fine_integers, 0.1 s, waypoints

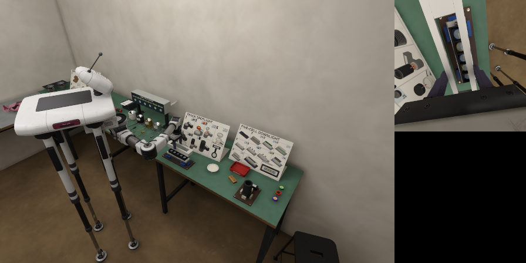R 637 -94 134, -1 -1 -100, -88 -48 1, 58. Base. Camera 198 -1441 1247, 34 75 -57, 91 -41 0
63701,-9442,13363,26882,-15933,-2,5814,0,0,0

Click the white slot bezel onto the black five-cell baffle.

63467,-8713,13343,26866,-15920,-124,4818,36,41,4
